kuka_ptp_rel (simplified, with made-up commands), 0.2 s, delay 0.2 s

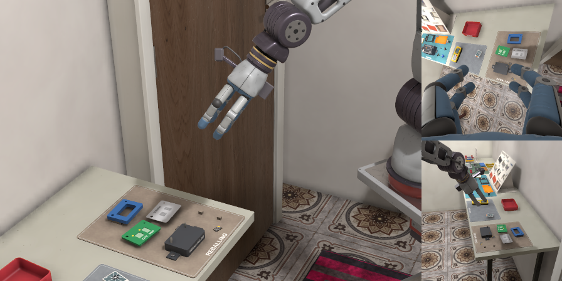R joints 9 -2 124 -3 19 128, 821 -84 284, 61 -11 -78, -58 -74 -34, 74, tips 18 -49 147, 18 42 147, -18 42 147, -18 -42 147. Torso joints 343. Camera 1392 1053 970, -38 -78 -49, -89 46 -4

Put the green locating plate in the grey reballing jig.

PTP_REL {A1 0.46, A2 7.72, A3 -6.36, A4 -2.36, A5 4.19, A6 4.74}
GRIP(80.0)
